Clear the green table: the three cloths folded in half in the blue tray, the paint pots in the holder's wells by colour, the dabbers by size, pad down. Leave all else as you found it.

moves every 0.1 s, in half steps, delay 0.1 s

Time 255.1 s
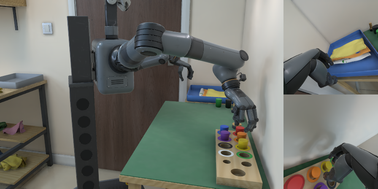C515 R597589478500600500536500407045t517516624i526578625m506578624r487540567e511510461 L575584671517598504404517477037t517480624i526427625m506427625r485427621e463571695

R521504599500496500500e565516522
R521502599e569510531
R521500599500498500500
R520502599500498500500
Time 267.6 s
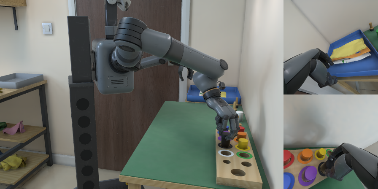C515 R580596472502600499548498412026t517525624i526569625m506566624r486543556e496507459 L575584671517598504404517477037t517480624i526427625m506427625r485427621e463571695

R500508500
R500508500
R500510500
R500510500
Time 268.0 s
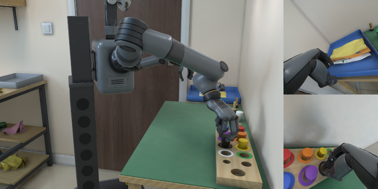C515 R580598472502600499548498412026t517525624i526569625m506566624r486543556e497507459 L575584671517598504404517477037t517480624i526427625m506427625r485427621e463571695

R500508500
R500506500
R500504500
R500502500
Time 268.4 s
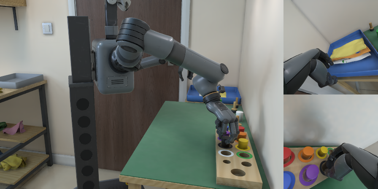C515 R580600472502600499548498412026t517525624i526569625m506566624r486543556e498507459 L575584671517598504404517477037t517480624i526427625m506427625r485427621e463571695

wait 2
R500500500t501508498i500495499m500497499
Rt500503500i500498500m500499500
Rt500499500i500501500m500501500
Rt500499500i500501500m500501500
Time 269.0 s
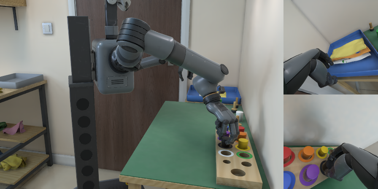C515 R580600472502600499548498412027t517524624i526569625m506567624r486543556e498507459 L575584671517598504404517477037t517480624i526427625m506427625r485427621e463571695

Rt500498500i500502500m500502500
Rt500498500i500503500m500503500
Rt500495500i501505500m500507500r500499502
Rt500493500i501507500m500509500r500499505
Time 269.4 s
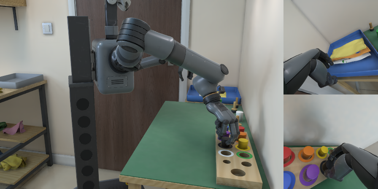C515 R580600472502600499548498412032t517522624i526572625m506570624r486543556e498507459 L575584671517598504404517477037t517480624i526427625m506427625r485427621e463571695

Rr500499505
Rr500499506
Rr500499505
Rr500499504
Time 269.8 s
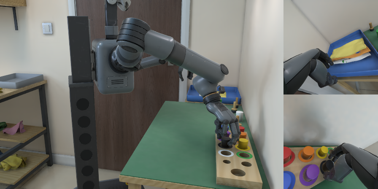C515 R580600472502600499548498412046t517516624i526578625m506578624r487541563e498507459 L575584671517598504404517477037t517480624i526427625m506427625r485427621e463571695

hold
Rr500500501
Rr500500501
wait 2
R499494502
R499486502
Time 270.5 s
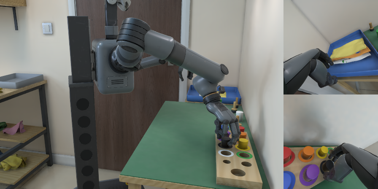C515 R580600472502600499548498412046t517516624i526578625m506578624r487540567e498507459 L575584671517598504404517477037t517480624i526427625m506427625r485427621e463571695

R500474500
R499462502
R501456513
R506456531500498500500
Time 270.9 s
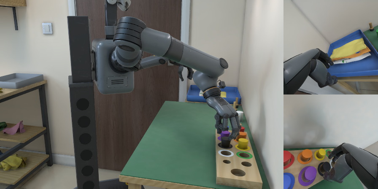C515 R580595472502600499548498412046t517516624i526578625m506578624r487540567e495506460 L575584671517598504404517477037t517480624i526427625m506427625r485427621e463571695

R513472559
R521492581500496500500
R524502594500494500500
R524504598500494500500
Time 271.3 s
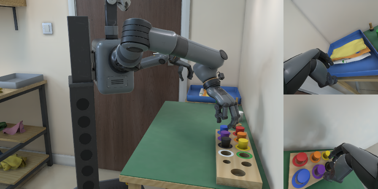C515 R583589486502600499550498414046t517516624i526578625m506578624r487540567e500507460 L575584671517598504404517477037t517480624i526427625m506427625r485427621e463571695

R523502600501494503500
R523502600502494501500
R521502599500494500500e586518532
R521502599500494500500e585514540
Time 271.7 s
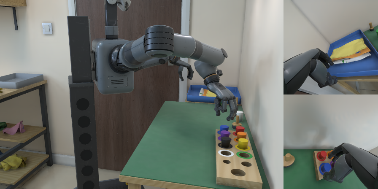C515 R588589508501600499554499416046t517516624i526578625m506578624r487540567e518512463 L575584671517598504404517477037t517480624i526427625m506427625r485427621e463571695

R523500600500494500500
R521502599500494500500
R521502599502494501500
R523502600502494501500
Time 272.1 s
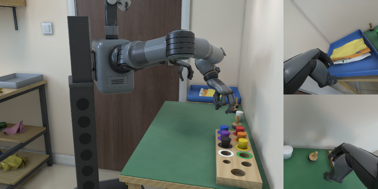C515 R593590530501600499558498418046t517516624i526578625m506578624r487540567e537516473 L575584671517598504404517477037t517480624i526427625m506427625r485427621e463571695

R523502600
R521502599500494500500
R521502599500494500500
R521502599503494499500
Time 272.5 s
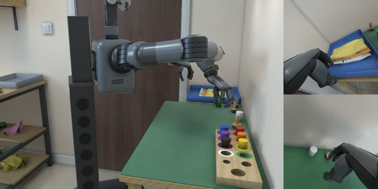C515 R598590549500600499560499420046t517516624i526578625m506578624r487540567e552520489 L575584671517598504404517477037t517480624i526427625m506427625r485427621e463571695

R521502599503494499500
R522502598500494500500
R522500598500494500500
R521500595501494498500
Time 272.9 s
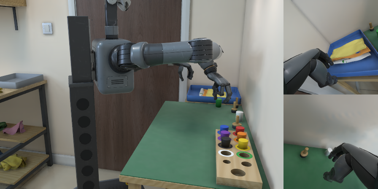C515 R603591570500600499564499423046t517516624i526578625m506578624r487540567e561524507 L575584671517598504404517477037t517480624i526427625m506427625r485427621e463571695

R520502588503494499500
R517502580
R515502570500496500500
R513500563500496500500
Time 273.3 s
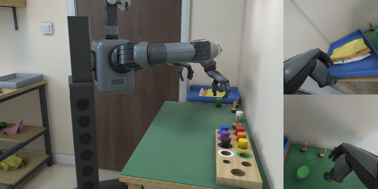C515 R608591592500600500566500425046t517516624i526578625m506578624r487540567e564526526 L575584671517598504404517477037t517480624i526427625m506427625r485427621e463571695

R513500554503496499500
R510500546
R508500536501498498500
R507500529
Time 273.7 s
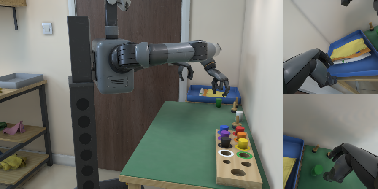C515 R610591602500600500568500427046t517516624i526578625m506578624r487540567e563527538 L575584672517598504404517477037t517480624i526427625m506427625r485427621e463571695

R504500520500498500500
R503500512
hold
hold
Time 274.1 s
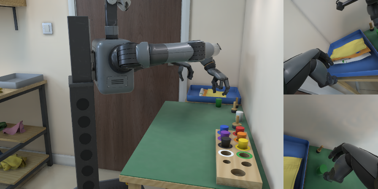C515 R611591607500600500569500428046t517516624i526578625m506578624r487540567e562528543 L575584672517598504404517477037t517480624i526427625m506427625r485427621e463571695

hold
R500504500
R498510499
R498518499
R498524499
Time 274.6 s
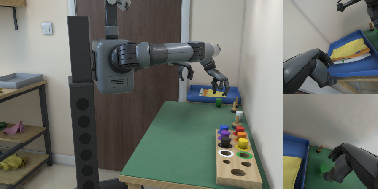C515 R611593607500600500569500428046t517516624i526578625m506578624r487540567e562528543 L575584672517598504404517477037t517480624i526427625m506427625r485427621e463571695

R500528500
R500526500
R498524499
R498520499
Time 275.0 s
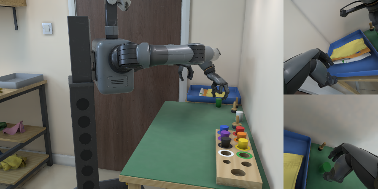C515 R611598607500600500569500428046t517516624i526578625m506578624r487540567e562531544 L575584672517598504404517477037t517480624i526427625m506427625r485427621e463571695

R500516500
R500512500
R500508500
R500506500
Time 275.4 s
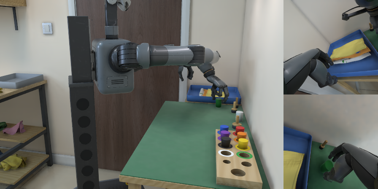C515 R611602607500600500569500428046t517516624i526578625m506578624r487540567e562533544 L575584672517598504404517477037t517480624i526427625m506427625r485427621e463571695

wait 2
Rt500503500i500497500m500497500
Ri500498500m500499500
Rt500507499i500496499m500497499r500500498
Rt500501500i500499500m500499500r500501500
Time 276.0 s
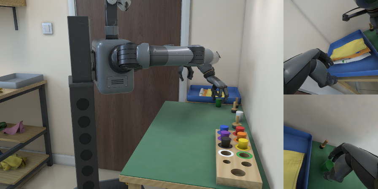C515 R611602607500600500569500428042t517518624i526576625m506576624r487540567e562533544 L575584672517598504404517477037t517480624i526427625m506427625r485427621e463571695

Rt500504500i500497500m500497500r500500499
Rt500501500m500499500r500500501
Rt500504500i500495500m500496500
Rt500504500i500495500m500496500
Rt500504500i500495500m500496500
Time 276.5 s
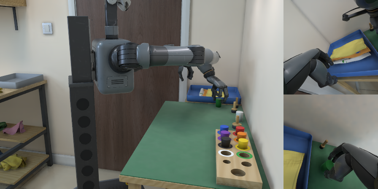C515 R611602607500600500569500428035t517522623i526572625m506573624r487540566e562533544 L575584672517598504404517477037t517480624i526427625m506427625r485427621e463571695

Rt500501500i499495500m500496500
Rt500499500i500499500m500496501
Rm500496501
Ri500501500m500495500
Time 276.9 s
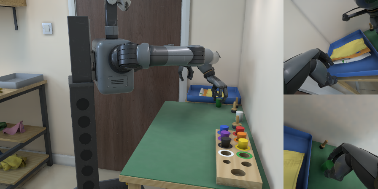C515 R611602607500600500569500428029t516522624i525569625m506568624r487540567e562533544 L575584671517598504404517477037t517480624i526427625m506427625r485427621e463571695

Rm500494500
Rt500502500i500498500m500499500
Rt501507499i500496499m500498499r500500499
Rt501509498i500496499r500500497
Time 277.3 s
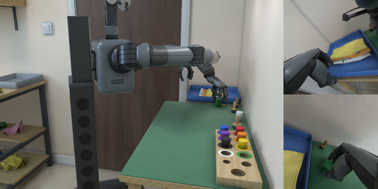C515 R611602607500600500569500428029t517521624i526569625m506564625r487540567e562533544 L575584671517598504404517477037t517480624i526427625m506427625r485427621e463571695

Rm500497498
Ri500496499r500500497
Rt500507499r500500497
Rr500500497
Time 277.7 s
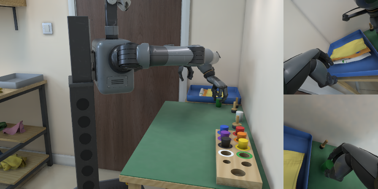C515 R611602607500600500569500428026t517524623i525568625m506564625r487540564e562533544 L575584671517598504404517477037t517480624i526427625m506427625r485427621e463571695

Rr500500497
hold
Rr500501497
hold
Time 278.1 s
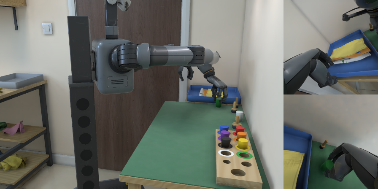C515 R611602607500600500569500428026t516524623i525568625m506564624r487540560e562533544 L575584671517598504404517477037t517480624i526427625m506427625r485427621e463571695

R500498500
R500494500r500501499
R500488500
R500478500
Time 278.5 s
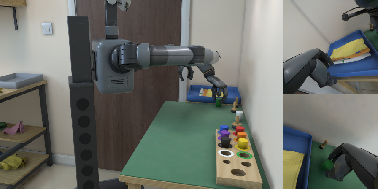C515 R611601607500600500569500428026t516524623i525568625m506564624r487542557e562533544 L575584672517598504404517477037t517480624i526427625m506427625r485427621e463571695

R500466500
R500454500
R499446497
R498442486
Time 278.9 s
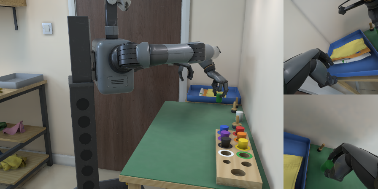C515 R611594607500600500569500428026t516524623i525568625m506564624r487542557e562530544 L575584672517598504404517477037t517480624i526427625m506427625r485427621e463571695

R495442472500502500500
R492462444500504500500
R490486419500506500500
R490500406500508500500t501508498
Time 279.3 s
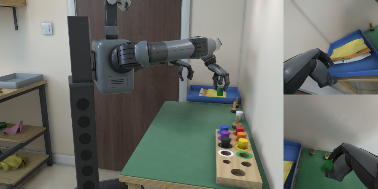C515 R610584601501600500568500427026t516524623i525568625m506564624r487542557e563523536 L575584672517598504404517477037t517480624i526427625m506427625r485427621e463571695

R490500406499508502500t501509498i500495499m500496499
R489502407499508502500t501510498i500494499r500501499
R486500408500508500500
R487500407500506500500
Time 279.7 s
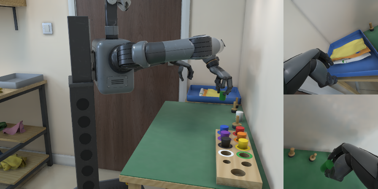C515 R607584578501600500563500422026t517524623i525568625m506564625r486543557e563521517 L575584672517598504404517477037t517480624i526427625m506427625r485427621e463571695

R489500407499506502500
R489500407499508502500
R489500407497508501500
R487500407497508501500
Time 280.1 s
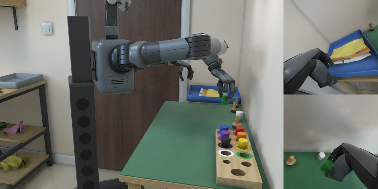C515 R605584560500600501560500420026t517524623i525568625m506564625r486543556e557519499 L575584671517598504404517477037t517480624i526427625m506427625r485427621e463571695

R487500407500508500500
R489500407500506500500
R489500407500506500500
R489500407500508500500
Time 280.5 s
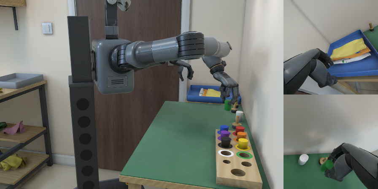C515 R602584537501600500555500417026t517524623i525568625m506564625r486543556e547517483 L575584671517598504404517477037t517480624i526427625m506427625r485427621e463571695

R487500407499508502500
R487500407497506501500
R489500407497506501500
R489500407500508500500
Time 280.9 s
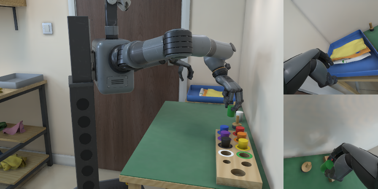C515 R599585519500600500551500414026t517524623i525568625m506564625r486543556e535515472 L575584671517598504404517477037t517480624i526427625m506427625r485427621e463571695

R487500407500508500500t500509499i500495499
R487500407500508500500t500507499m500497499
R489500407500508500500
R489500407500506500500i500496499
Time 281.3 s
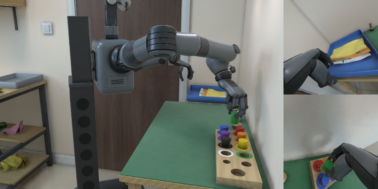C515 R596585497500600500545500411026t516524624i525568625m506564625r486543556e521512464 L575584671517598504404517477037t517480624i526427625m506427625r485427621e463571695

R488500409500506500500
R487498411498508499500
R488498414498508499500
R490500419500506500500
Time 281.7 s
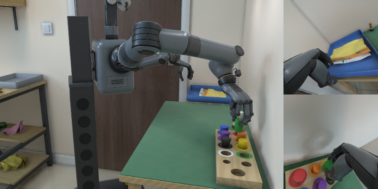C515 R594585477500600500541500409026t516524624i525568625m506564625r486543556e509509461 L575584671517598504404517477037t517480624i526427625m506427625r485427621e463571695

R491500426500506500500
R491500432
R492502439500504500500
R493508451500504500500
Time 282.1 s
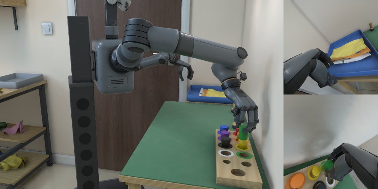C515 R592585461500600500537500407026t516524624i525568625m506564625r486543556e502507460 L575584671517598504404517477037t517480624i526427625m506427625r485427621e463571695

R496518461
R495526476498502499500
R499530488
R499528497500500500500
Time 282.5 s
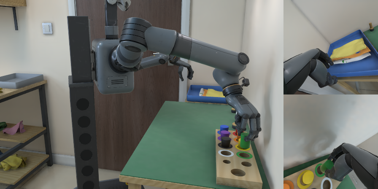C515 R591589454500600500535500406026t516524624i525568625m506564625r486543556e500507460 L575584671517598504404517477037t517480624i526427625m506427625r485427621e463571695

R498522499
R500514500
R500508500
hold
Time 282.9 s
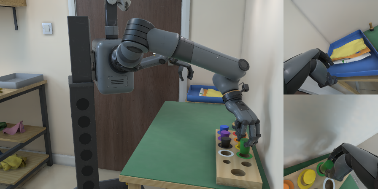C515 R591594453500600500535500406026t516524624i525568625m506564625r486543556e502507460 L575584671517598504404517477037t517480624i526427625m506427625r485427621e463571695

R500500500
hold
Rt502507499r500499501
R500500500
R500502500
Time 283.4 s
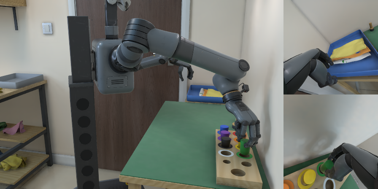C515 R591594453500600500535500406026t517524624i525568625m506564625r486543557e502508460 L575584671517598504404517477037t517480624i526427625m506427625r485427621e463571695

R500504500
R500504500
R500504500
R500504500
